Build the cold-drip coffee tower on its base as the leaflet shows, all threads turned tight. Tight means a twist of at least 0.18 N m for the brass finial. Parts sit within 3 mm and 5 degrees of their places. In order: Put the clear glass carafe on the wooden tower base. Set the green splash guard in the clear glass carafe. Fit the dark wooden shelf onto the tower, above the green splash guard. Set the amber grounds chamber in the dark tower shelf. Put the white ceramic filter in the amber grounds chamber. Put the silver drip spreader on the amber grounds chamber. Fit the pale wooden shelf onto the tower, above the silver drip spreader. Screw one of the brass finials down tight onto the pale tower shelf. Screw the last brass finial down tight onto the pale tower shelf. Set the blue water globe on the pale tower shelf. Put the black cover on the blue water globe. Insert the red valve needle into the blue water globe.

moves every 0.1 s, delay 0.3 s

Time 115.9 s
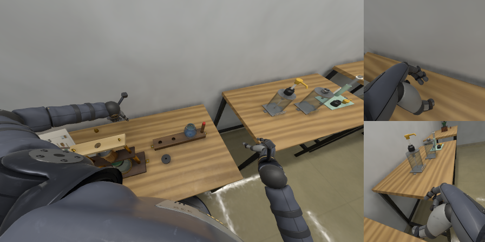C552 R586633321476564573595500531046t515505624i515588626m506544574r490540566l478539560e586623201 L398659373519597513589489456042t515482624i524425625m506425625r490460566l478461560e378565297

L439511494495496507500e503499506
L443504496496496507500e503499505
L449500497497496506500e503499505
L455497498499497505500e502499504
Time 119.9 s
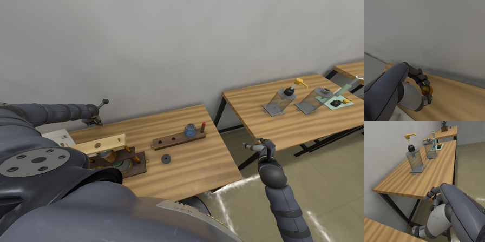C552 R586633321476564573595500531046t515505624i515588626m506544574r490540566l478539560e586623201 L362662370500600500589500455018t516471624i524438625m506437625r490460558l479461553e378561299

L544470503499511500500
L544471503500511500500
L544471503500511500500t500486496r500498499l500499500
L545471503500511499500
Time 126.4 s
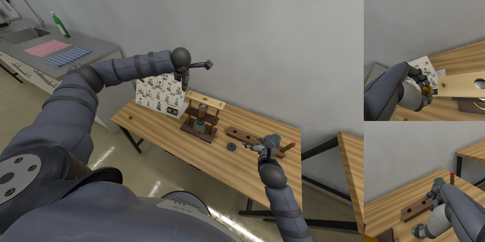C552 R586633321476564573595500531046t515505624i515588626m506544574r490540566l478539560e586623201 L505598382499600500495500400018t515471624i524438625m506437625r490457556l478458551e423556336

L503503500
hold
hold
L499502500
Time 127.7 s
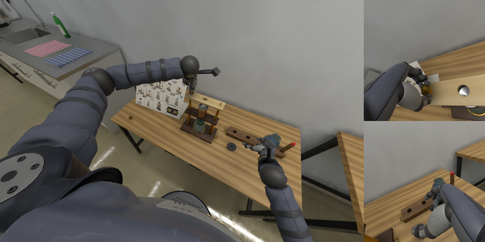C552 R586633321476564573595500531046t515505624i515588626m506544574r490540566l478539560e586623201 L513604382501600502490502401018t515471624i524438625m506437625r490457556l478458551e430560338

L499495501
L498494501
L498493501
L498495500
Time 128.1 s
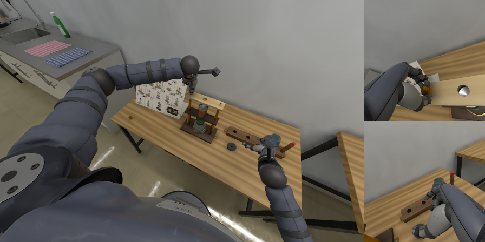C552 R586633321476564573595500531046t515505624i515588626m506544574r490540566l478539560e586623201 L513604382501600502490502401018t515471624i524438625m506437625r490457556l478458551e430560338

hold
hold
hold
L499503500
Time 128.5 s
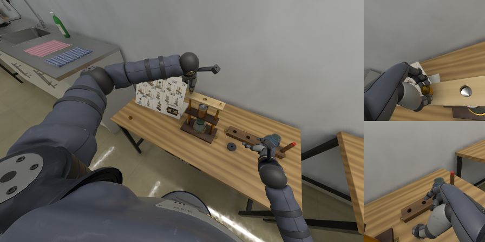C552 R586633321476564573595500531046t515505624i515588626m506544574r490540566l478539560e586623201 L512602382501600502490502401018t515471624i524438625m506437625r490457556l478458551e430559338

L499506500498500499500
L499507500
L500507501
L500507501
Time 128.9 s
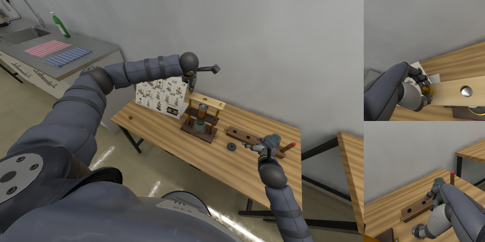C552 R586633321476564573595500531046t515505624i515588626m506544574r490540566l478539560e586623201 L512602382501600502490502401018t515471624i524438625m506437625r490457556l478458551e430559337

L500506500
hold
hold
L499502501500524500500e483496496
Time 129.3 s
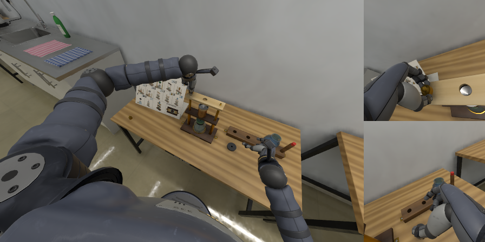C552 R586633321476564573595500531046t515505624i515588626m506544574r490540566l478539560e586623201 L512605383502600500490500400018t515471624i524438625m506437625r490457556l478458551e429561337

L499502501500546500500
L499502500501550500500t502485496m500506498e472492492
L499502501501545499500
L500502501501542499500
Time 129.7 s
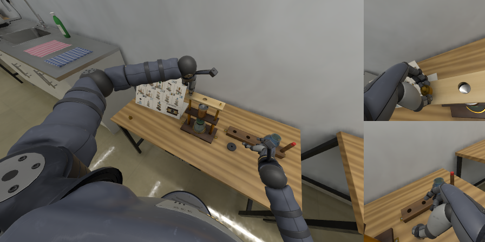C552 R586633321476564573595500531046t515505624i515588626m506544574r490540566l478539560e585623201 L511606383501600499468500405018t515471624i524439625m506438625r490457556l478458551e423560336

L500502501501541499500
L500502501501541500500
L500502501500532499500t499493498i499503499m500503499
L500502500500517499500t499500500i500501500m500501500
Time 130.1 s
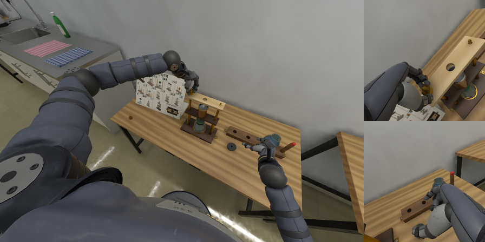C552 R586633321476564573595500531046t515505624i515588626m506544574r490540566l478539560e586623201 L512606383501600500421501439018t517471624i524438625m506438625r490457556l478458551e419559335

L496502499500504500500t500502500i500499500m500498500
L490502497500498500500t500503500i500497500m500497500
L488502488500497500500t500504500i500497500m500496500
L492502474500497501500i500499499m500499499e481495493
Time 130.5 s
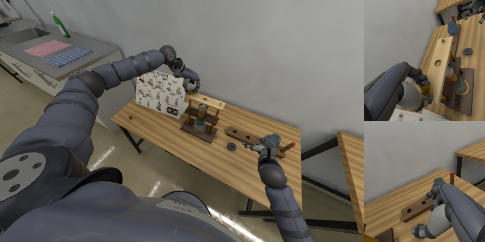C552 R586633321476564573595500531046t515505624i515588626m506544574r490540566l478539560e586623201 L512606382502600500402502478019t517472624i524437625m506437625r490457556l478458551e422561335

L506503475499497501500i499501499
L526501494499496500500m500510497
L529500514500496500500
L511500525500497501500t499500500i500499500m501500500r500501502l500500503
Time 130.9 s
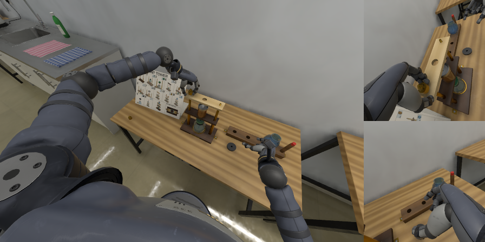C552 R586633321476564573595500531046t515505624i515588626m506544574r490540566l478539560e585623200 L509606377502600500403502475032t517475624i524433625m506424627r490457556l478458551e415560332

L493500529500497500500t498500500m500498501r500502506l501502505
L489499532501496499500r500502504l500501503
L480500527501496500500l500501502
L465501514501496500500t483493500r500500502l500500502
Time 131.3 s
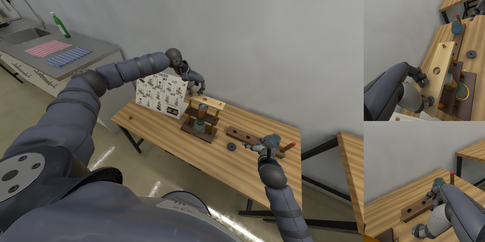C552 R586633321476564573595500531046t515505624i515588626m506544574r490540566l478539560e585623200 L517606380501600499405501470029t520477625i524432625m506433625r490457556l478458552e423560336

L472503493500497500500t489491499e468496489
L494500475500497500500t497497500i500499501r500500503
L511497465501497500500t500499500l501500501
L516498458499497500500t502501500r500500502
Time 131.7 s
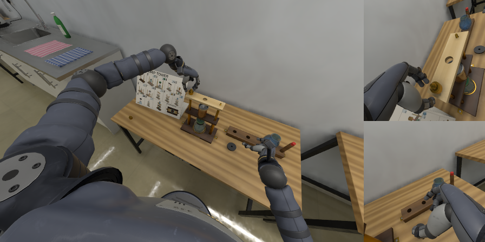C552 R586633321476564573595500531046t515505624i515588626m506544574r490540566l478539560e586623201 L509606389502600499407501464031t517478625i524432625m506431626r490459561l478460556e421561335

L520499470499498500500i502511499r500500502l500500501
L529500495499498500500i500505499l500501501
L524500518500497500500i500501500m501504499r500501501
L504502527500496500500r500501501
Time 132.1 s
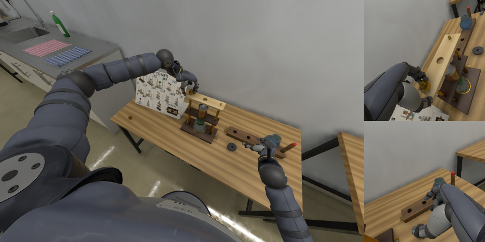C552 R586633321476564573595500531046t515505624i515588626m506544574r490540566l478539560e585623200 L510606375502600500409502458034t514475625i524429626m505424627r490459564l479460557e415559332

L489501529500496500500i500499500m500500499l501500501
L485500530501496500500m500499500l501500501
L476501524501496500500t491498500m500499500e493497498
L463501509501497500500t484492499e473495491
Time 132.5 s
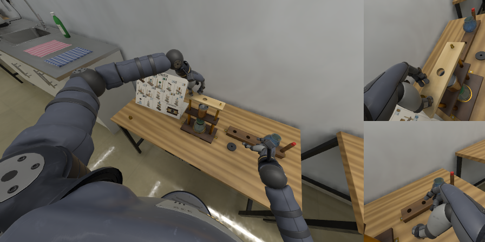C552 R586633321476564573595500531046t515505624i515588626m506544574r490540566l478539560e585623200 L517606381502600500411501455030t518476625i524431626m506431625r490460565l478461558e423560335

L472502489500497500500t488490498
L498501475500497500500t496498499
L518497468500497500500t500500501
L523498461499497500500t503501501
